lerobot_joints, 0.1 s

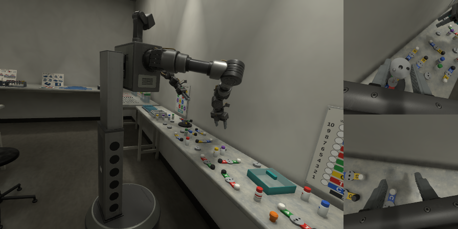R joints 85 55 -116 108 -36 -30 -59, 560 -348 135, 50 9 -86, 17 -99 0, 58. L joints 93 37 -115 104 -17 -1 -93, 591 84 259, 31 -70 -64, -91 -41 0, 41. Torso joints 842. Base. Camera -413 -1085 467, 57 79 -24, 82 -56 9
{"right_j1.pos": 85.2, "right_j2.pos": 55.2, "right_j3.pos": -115.6, "right_j4.pos": 108.0, "right_j5.pos": -36.2, "right_j6.pos": -29.5, "right_j7.pos": -58.6, "right_grip.pos": 52, "left_j1.pos": 93.4, "left_j2.pos": 37.4, "left_j3.pos": -114.7, "left_j4.pos": 103.6, "left_j5.pos": -17.2, "left_j6.pos": -1.0, "left_j7.pos": -92.8, "left_grip.pos": 37, "t1.pos": 842.3, "forward.pos": 0.0, "left.pos": 0.0, "turn_left.pos": 0.0}

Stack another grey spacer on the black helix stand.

{"right_j1.pos": 85.3, "right_j2.pos": 55.2, "right_j3.pos": -115.6, "right_j4.pos": 108.0, "right_j5.pos": -36.3, "right_j6.pos": -29.4, "right_j7.pos": -58.5, "right_grip.pos": 52, "left_j1.pos": 92.7, "left_j2.pos": 37.0, "left_j3.pos": -116.0, "left_j4.pos": 102.9, "left_j5.pos": -15.6, "left_j6.pos": -1.1, "left_j7.pos": -93.4, "left_grip.pos": 32, "t1.pos": 841.2, "forward.pos": 0.0, "left.pos": 0.0, "turn_left.pos": 0.0}
